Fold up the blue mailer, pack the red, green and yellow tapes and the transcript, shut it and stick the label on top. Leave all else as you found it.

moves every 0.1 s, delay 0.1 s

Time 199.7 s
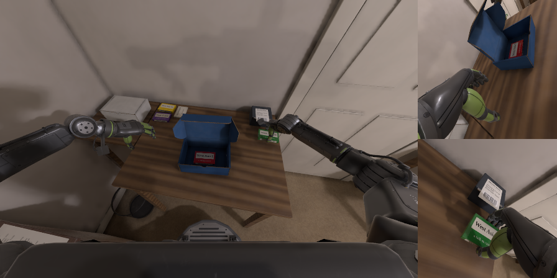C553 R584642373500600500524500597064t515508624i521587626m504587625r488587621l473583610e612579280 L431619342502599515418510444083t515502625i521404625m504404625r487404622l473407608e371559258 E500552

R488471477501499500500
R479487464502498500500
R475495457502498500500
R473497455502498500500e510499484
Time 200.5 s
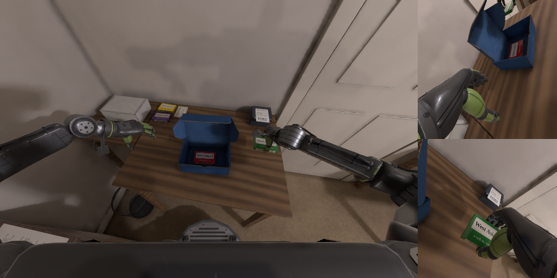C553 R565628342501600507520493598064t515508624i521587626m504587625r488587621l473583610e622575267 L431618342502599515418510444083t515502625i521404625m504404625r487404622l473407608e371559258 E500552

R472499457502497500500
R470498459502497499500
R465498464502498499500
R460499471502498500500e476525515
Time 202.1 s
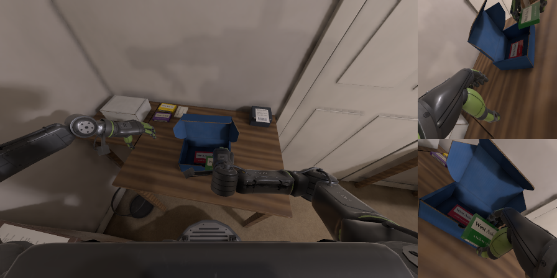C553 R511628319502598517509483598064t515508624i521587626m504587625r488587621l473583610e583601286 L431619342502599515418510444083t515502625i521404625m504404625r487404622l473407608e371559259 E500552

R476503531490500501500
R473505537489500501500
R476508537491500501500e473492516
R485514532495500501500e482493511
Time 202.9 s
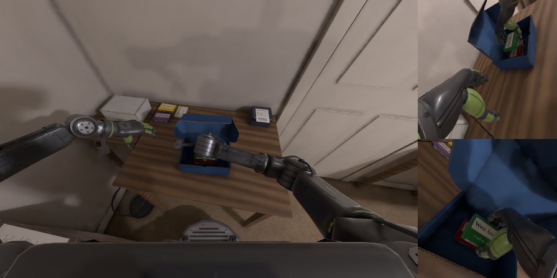C553 R497639341500600500509500600064t515508624i521587626m504587625r488587621l473583610e569599293 L431619342502599515418510444083t515502625i521404625m504404625r487404622l473407608e372559258 E500552

R501513498
R501507499
R502506499t500514499i500493499m501495499r500498500
R502504499t500505500i500498500m500498500r500499500
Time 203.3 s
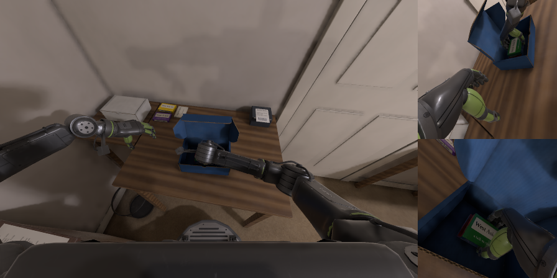C553 R497648341500600500509500600064t515508624i521587626m504587625r488587621l473583610e569602290 L431619342502599515418510444083t515502625i521404625m504404625r487404622l473407608e372559258 E500552

Rt500499500i500501500m500501500r500501500l500501500
Rt500497500i500503500m500503500r500503500l500502500
Rt500495500i500505500m500505500r500505500l501503500
Rt500492500i500508500m500507500r500506500l500507499
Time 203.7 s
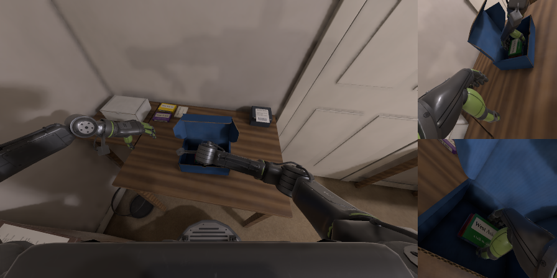C553 R498649341500600500509500600069t515505624i521589625m504589625r488589621l473585610e569602290 L431619342502599515418510444083t515502625i521404625m504404625r487404622l473407608e372559258 E500552

Rt500494500i500503500m500504500l500506498
Rt500498500m500501500l499507498
hold
Rl500502499
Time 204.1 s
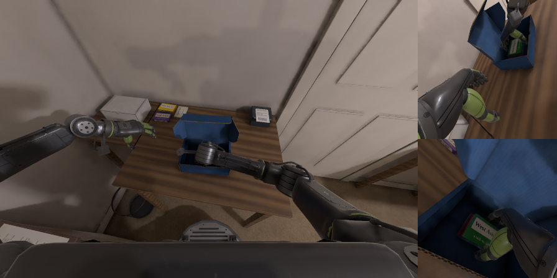C553 R498648341500600500509500600080t515499624i521594625m504594625r487594621l473592608e569602290 L431619342502599515418510444083t515502625i521404625m504404625r487404622l473407608e372559258 E500552

Rl500501500
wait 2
R500478499 L484505489499493500500t500499500l499497499
R501459497e501487512 L467510478499486499500
R503457486e504488511 L460512473499484499500
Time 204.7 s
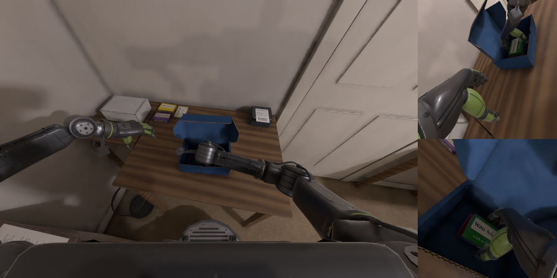C553 R497645341500600500509500600079t515500624i521593625m504594625r487594621l472595607e568601290 L428620340501599515420510441083t515502625i521404625m504404625r487404622l473406607e371558256 E500552

R507465474 L460512474498484499500
R517476465504500499500 L461512477498483499500
R526486460508500499500t500498500i500503500m500502500r500502500l500502499 L462511482498483499500
R534492462510499499500 L463509491498484499500
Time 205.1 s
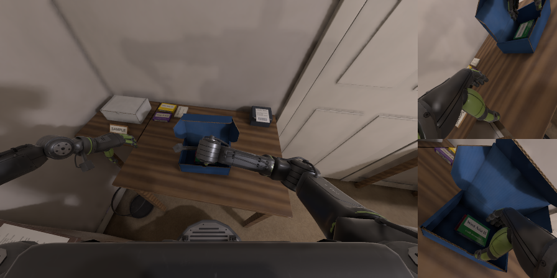C553 R501629332500600504509496600079t515500624i521593625m504594625r488594621l472595607e574599292 L410626330500599512438510422082t515501625i521404625m504404625r487404622l472404607e368549242 E500552

R539495468510496498500e542497482 L463506502498483499500
R541496479506490498500e552485483 L465504514498483499500
R544496487501484498500e560475480 L466502524498484499500
R544496493499482497500e562468476 L469500531499484499500
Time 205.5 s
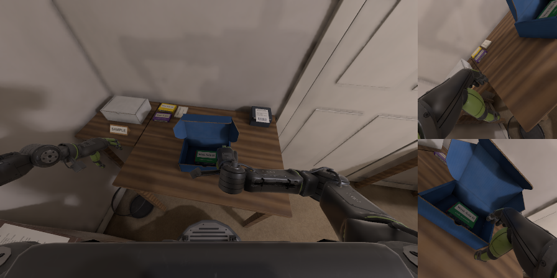C553 R519627319501598517498483598083t515498624i522596625m504596625r487596621l472597606e599594282 L392630332500600508463507407082t515501625i521404625m504404625r487404622l472404607e367549242 E500552

R544496496499482497500e559460471 L469498535499484499500
R543494500499482497500 L469497536498484499500
R541493506498483498500 L469498536498484500500
R539492514498483498500 L469498536499483500500
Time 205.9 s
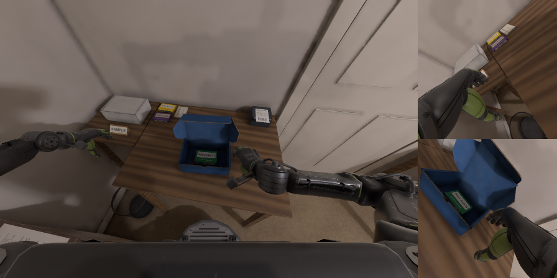C553 R535625317502599517473484595083t515498624i521596625m504596625r487596621l472597606e618581271 L379630346500600505484505401082t515501625i521404625m504404625r487404622l472404606e369555249 E500552

R536491520499482498500 L469498537499483500500
R535490524499482498500 L469498537499484500500e515513539
R535489527499482498500 L471498534499485499500
R534489527499482498500 L483498520499491500500
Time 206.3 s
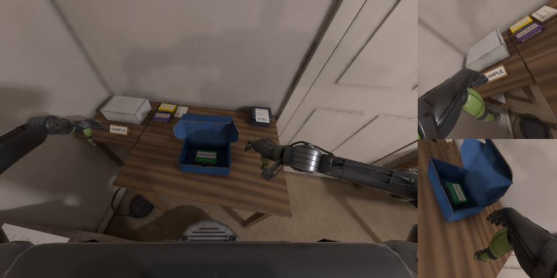C553 R552622326502599514448489585083t515498624i521596625m504596625r487596621l472597606e629563260 L365630363501600502509502400082t515501625i521404625m504404625r487404622l472404606e374562264 E500552

R531489525500483498500 L495498506
R519492515500490499500
hold
R500500498500499500500
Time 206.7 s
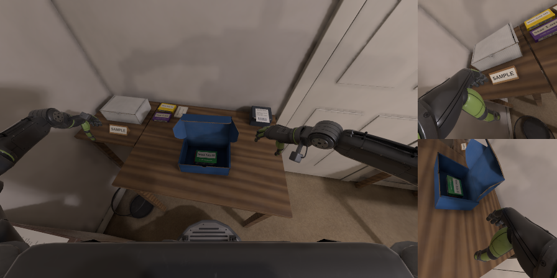C553 R564617336501599514430491571083t515498624i521596625m504596625r487596621l472597606e631556258 L360630368501600501517501401082t515501625i521404625m504404625r487404622l472404606e377564270 E500552

hold
hold
hold
hold
R500499498 L501498499
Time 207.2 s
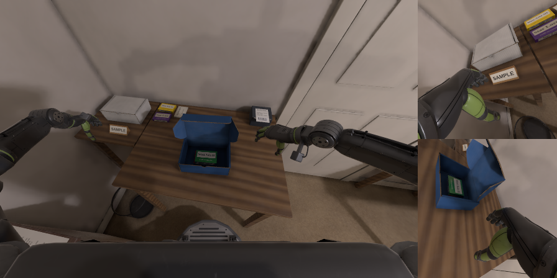C553 R564618336501599514430491571083t515498624i521596625m504596625r487596621l472597606e631556258 L360630368500600501517501401082t515501625i521404625m504404625r487404622l472404606e377564270 E500552

L501497499
hold
L501498499
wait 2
B502500496
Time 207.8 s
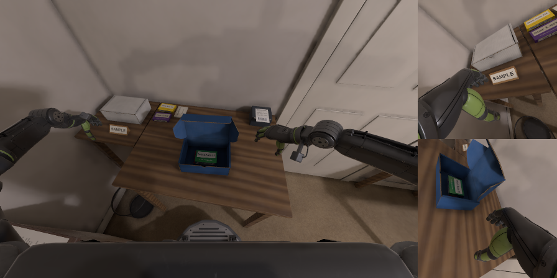C553 R564618336501599514430491571083t515498624i521596625m504596625r487596621l472597606e631556258 L361630368500600501517501401082t515501625i521404625m504404625r487404622l472404606e377564270 E500552

B508502485
B515503470
B523504455
B529504444
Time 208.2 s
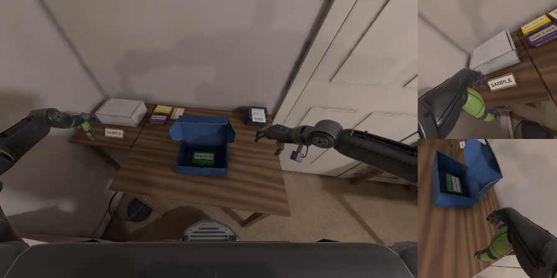C552 R564617336501599514430491571083t515498624i521596625m504596625r487596621l472597606e631556260 L360629369501600502517502401082t515501625i521404625m504404625r487404622l472404606e377564272 E500552

B533505436
B535505432
B534505433
B531504438
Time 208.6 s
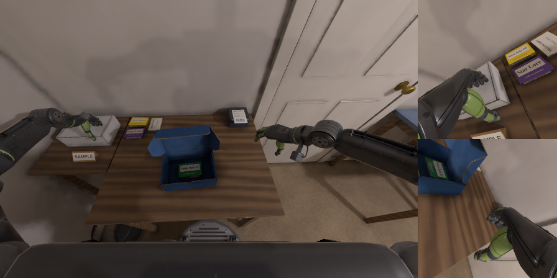C553 R564618336501599514430491571083t515498624i521596625m504596625r487596621l472597606e631556258 L361630368501600501517501401082t515501625i521404625m504404625r487404622l472404606e378564270 E500552

B527504447
B521503459
B513502474
hold
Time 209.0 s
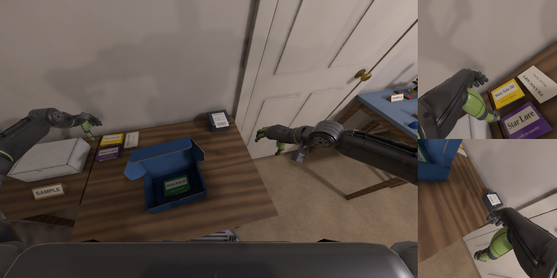C553 R564618335501599514430491571083t515498624i521596625m504596625r487596621l472597606e632556256 L361630367500600501517501401082t515501625i521404625m504404625r487404622l472404606e377563270 E500552

hold
hold
hold
hold
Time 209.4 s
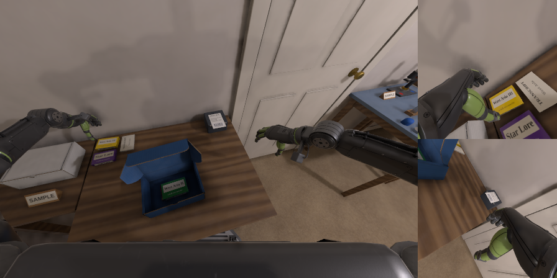C552 R564617335501599514430491571083t515498624i521596625m504596625r487596621l472597606e631556258 L360629368500600502517502401082t515501625i521404625m504404625r487404622l472404606e377564271 E500552

hold
hold
R501499498
hold
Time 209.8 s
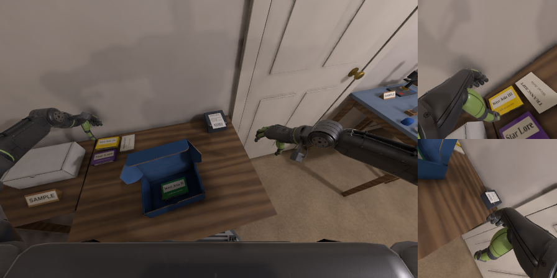C553 R564618336501599514430491571083t515498624i521596625m504596625r487596621l472597606e631556258 L361630368501600501517501401082t515501625i521404625m504404625r487404622l472404606e377564270 E500552

hold
L502516500499500500500
L504534501499501501500
L504541500499501501500
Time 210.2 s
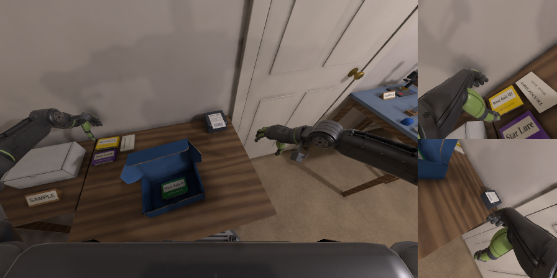C553 R564618336501599514430491571083t515498624i521596625m504596625r487596621l472597606e631556258 L361632368500600501517501401082t515501625i521404625m504404625r487404622l472404606e378565272 E500552

L501537499
L500527499
L500517499
L500512499
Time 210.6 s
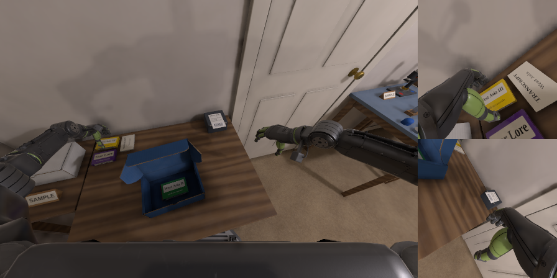C553 R564618335501599514430491571083t515498624i521596625m504596625r487596621l472597606e631556258 L361650368500600500516500401082t515501625i521404625m504404625r487404622l472404606e384574276 E500552

L501510499
L501506499
hold
hold
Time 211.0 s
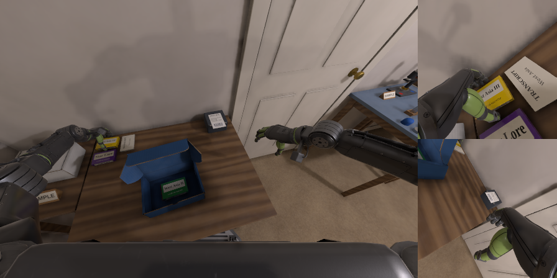C553 R564618335501599514430491571083t515498624i521596625m504596625r487596621l472597606e631556258 L361654368500600500516500401082t515501625i521404625m504404625r487404622l472404606e386576278 E500552

Lt500495500i500506500m500506500r500505500l500505502
Lt500489500i500512500m500512500r500511500l500511503
Lt500489500i500511500m500512500r500511500l500511502
Lt500490500i500510500m500506500r500511500
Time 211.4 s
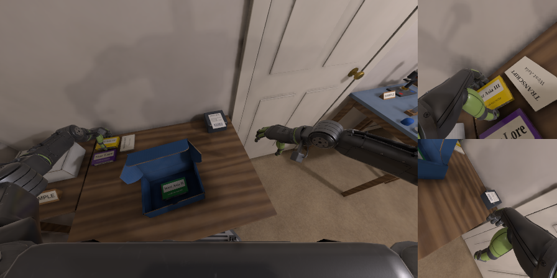C553 R564618336501599514430491571083t515498624i521596625m504596625r487596621l472597606e631556258 L361654368500600500516500401067t515495625i521413626m504413625r487411622l473412609e386576278 E500552

Lt500498500i500501500m500499500r500505500
Lt500490500i500503500m500501500r500500499
Lt500482499i500506500m500503499r500501500
Lt500481499i500507500m500504499
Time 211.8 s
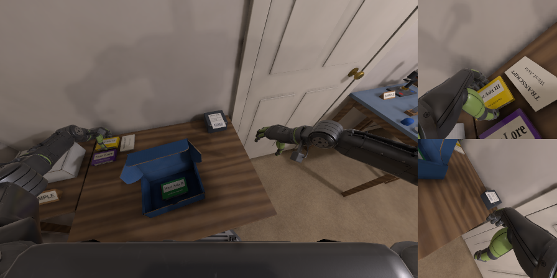C553 R564618336501599514430491571083t515498624i521596625m504596625r487596621l472597606e631556258 L361654368500600500516500401065t515493625i521414626m504414625r487414622l472416609e386576278 E500552

Lt500481499i500510500m500506500l500502500
Lt500482499m500507500
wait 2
L501493499
L501485499
L500469499
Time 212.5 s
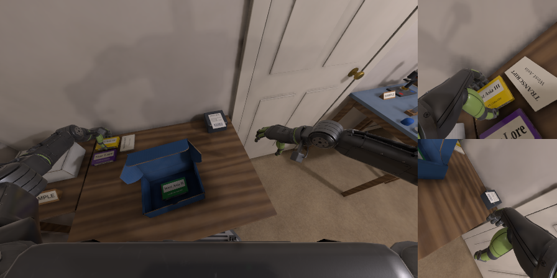C553 R564618335501599514430491571083t515498624i521596625m504596625r487596621l472597606e631556258 L362653368500600500516500401064t515493625i521414626m504414626r487414622l473418609e385576277 E500552

L501456499
L501450498e484474490
L502454498
L501471499
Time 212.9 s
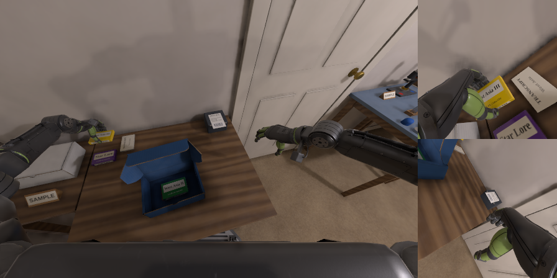C553 R564618335501599514430491571083t515498624i521596625m504596625r487596621l472597606e631556258 L362636368499600500516500401064t515493625i521414626m504414626r487414622l473418609e379567272 E500552

hold
hold
L501499499
hold
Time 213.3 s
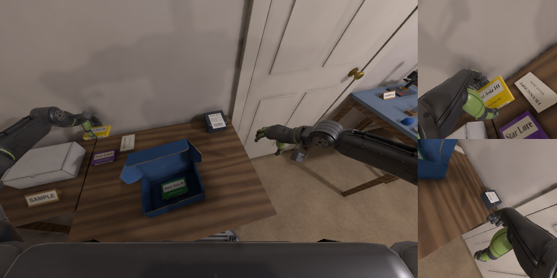C553 R564618336501599514430491571083t515498624i521596625m504596625r487596621l472597606e631556258 L362629368500600500516500401064t515493625i521414626m504414626r487414622l473418609e377563271 E500552

B500500501
B496499508
B489497523
B481495539
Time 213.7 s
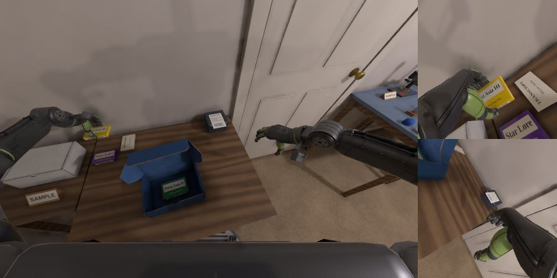C553 R564618335501599514430491571083t515498624i521596625m504596625r487596621l472597606e631556257 L362630368500600500516500401064t515493625i521414626m504414626r487414622l473418609e377563267 E500552

B475494552
B470492561
B468491566
Lt499482499r501502500 B467491568
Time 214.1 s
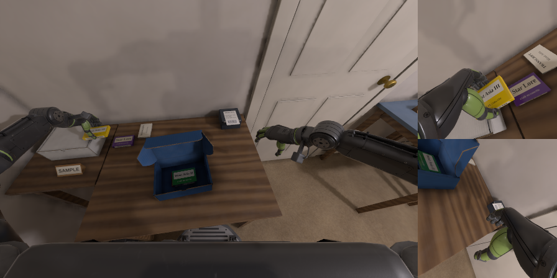C553 R564617335501599514430491571083t515498624i521596625m504596625r487596621l472597606e631556259 L362629367500600500516500401064t515493625i521414626m504414626r487414622l473418609e377563265 E500552

B469491566
B472492559
B477494549
B483496535
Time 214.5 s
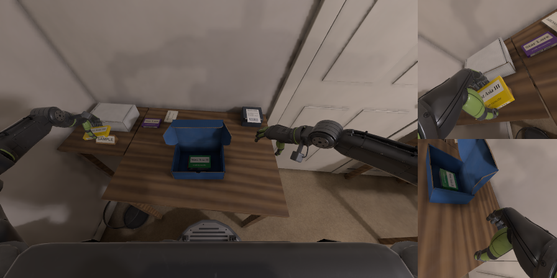C552 R564618336501599514430491571083t515498624i521596625m504596625r487596621l472597606e631556258 L362629368500600500516500401064t515493625i521414626m504414626r488414622l473418609e377563271 E500552

B491497520
hold
hold
hold
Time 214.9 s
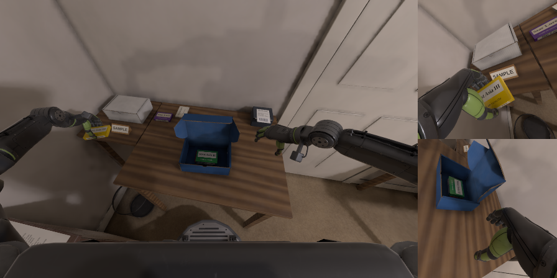C552 R564617336501599514430491571083t515498624i521596625m504596625r487596621l472597606e631556259 L362629369500600500516500401064t515493625i521414626m504414626r488414622l473418609e377564272 E500552

hold
hold
hold
hold
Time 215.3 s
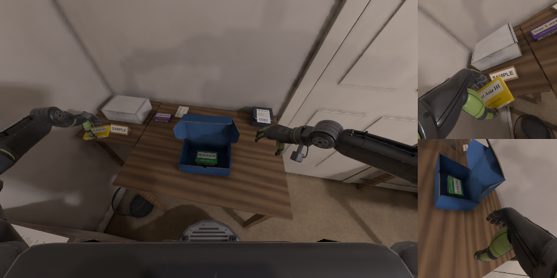C553 R564618335501599514430491571083t515498624i521596625m504596625r487596621l472597606e631556257 L362629368500600500516500401064t515493625i521414626m504414626r488414622l473418609e377563270 E500552

hold
hold
hold
L521498489501501500500
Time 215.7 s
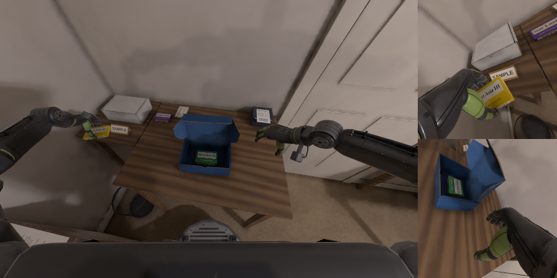C553 R564618336501599514430491571083t515498624i521596625m504596625r487596621l472597606e631556258 L362629368500600500516500401064t515493625i521414626m504414626r488414622l473418609e377563271 E500552

L541498478502503500500
L549498473502504500500
L549497474502503500500
L549499476502503500500
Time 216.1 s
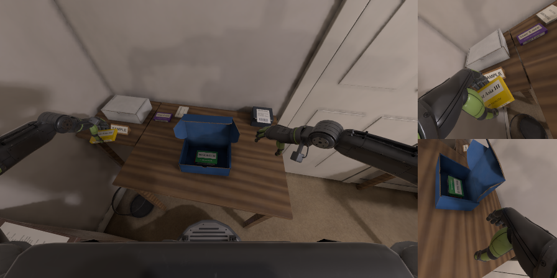C553 R564618335501599514430491571083t515498624i521596625m504596625r487596621l472597606e631556258 L376629361499600502513502401064t514493625i521414626m504414626r488414622l472418609e373560261 E500552

L548499476502503500500
L548499476501503499500
L548498476501503499500t501482499m501506499r500502500
L548498475502504500500
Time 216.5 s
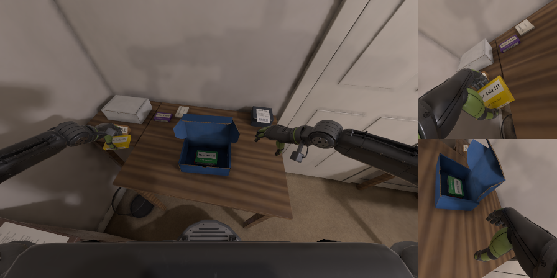C553 R564618336501599514430491571083t515498624i521596625m504596625r487596621l472597606e631556258 L399629349500600506508506400064t514493625i521414626m504414626r488414622l472418609e370559254 E500552

L549499475502504500500
L548499475502503500500
L548499476502503500500
L549499476501503500500e504510510
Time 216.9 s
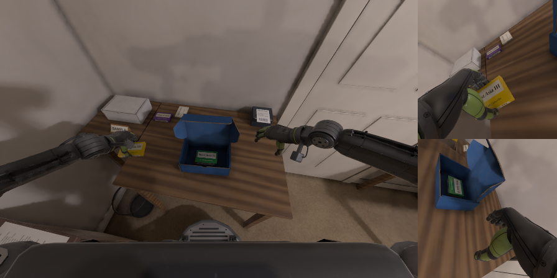C553 R564618336501599514430491571083t515498624i521596625m504596625r487596621l472597606e631556258 L420628338500600510503510400064t515493625i522414626m504414626r488414622l472418609e370562254 E500552

L548499477501503500500
L549499479502504500500
L550500482502504500500
L551500485501503500500
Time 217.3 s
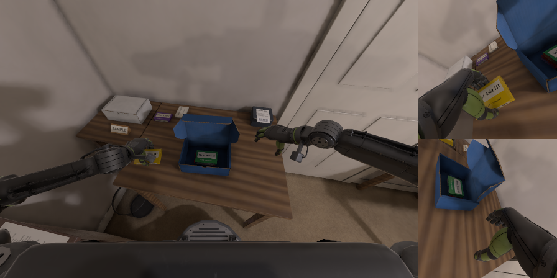C553 R564618336501599514430491571083t515498624i521596625m504596625r487596621l472597606e631556258 L439628329500599512498512401064t515493625i522414626m504414626r488414622l472418609e373567259 E500552

L552499488501503500500e526530532
L552499491502504500500
L553499494502504500500
L553499494502504500500
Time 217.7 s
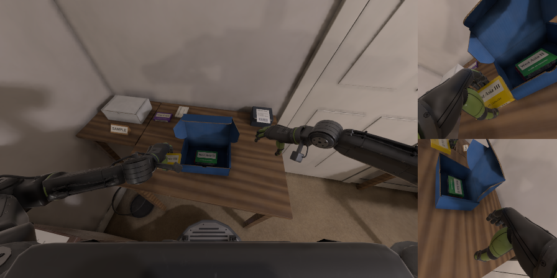C553 R564618336501599514430491571083t515498624i521596625m504596625r487596621l472597606e631556258 L465628323501599515493515401064t515493625i522414626m504414626r488414622l472418609e389584275 E500552

L549499494502503500500e542524527
L530499496
L509498498
hold
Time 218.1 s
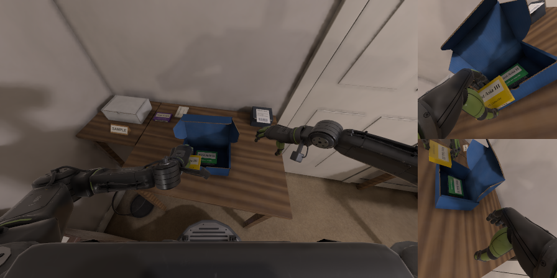C553 R564618336501599514430491571083t515498624i521596625m504596625r487596621l472597606e630556258 L481628322501599517490517402064t515493625i522414626m505414626r488414622l472418609e400591282 E500552

hold
hold
hold
L499500500
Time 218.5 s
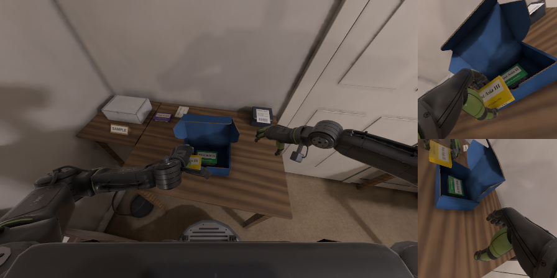C553 R564618336501599514430491571083t515498624i521596625m504596625r487596621l472597606e631556258 L481628321502599517490517402064t515493625i522414626m505414626r488414622l472418609e401591283 E500552

L498501500
hold
L498499499
hold
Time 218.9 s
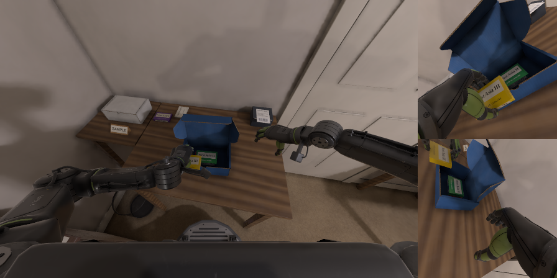C553 R564618336501599514430491571083t515498624i521596625m504596625r487596621l472597606e631556258 L481628322502599517490517402064t515493625i522414626m505414626r488414622l472418609e400591282 E500552

hold
L513501511496500500500
L527503524491500501500t502481499m500506499
L533504529489500501500
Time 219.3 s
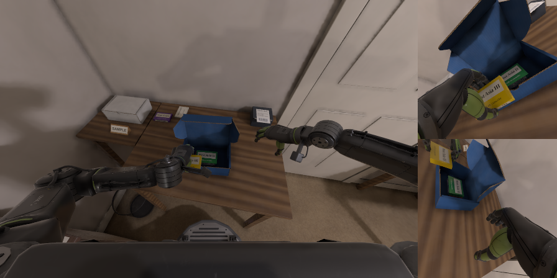C553 R564618336501599514430491571083t515498624i521596625m504596625r487596621l472597606e631556258 L485629325501599512490513401064t515493625i522414626m505414626r488414622l472418609e407592288 E500552

L531505528490500501500
L524507527494500500500e528497518
L515511525e519498511
L507521517t499482499e511504502
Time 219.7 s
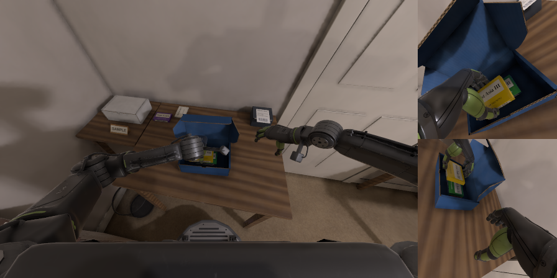C553 R564618335501599514430491571083t515498624i521596625m504596625r487596621l472597606e630556258 L497632337500600500490500401064t516493625i522414626m504414626r488414622l472418609e419592295 E500552

L502527507
L499522501
L499513499
L499507499
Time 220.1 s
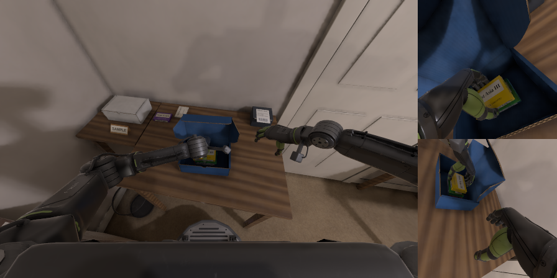C553 R564618335501599514430491571083t515498624i521596625m504596625r487596621l472597606e631556258 L499642341500600500490500401064t516493625i522414626m504414626r488414622l472418609e421595293 E500552

L499506499500500500500t500486499i499507499m500505499
L498505499t500495500i500502500m500501500r500501500
Lt500501500i500499500m500498500r500499500l500499500
Lt500503500i501496500m500496500r500496500l500496500
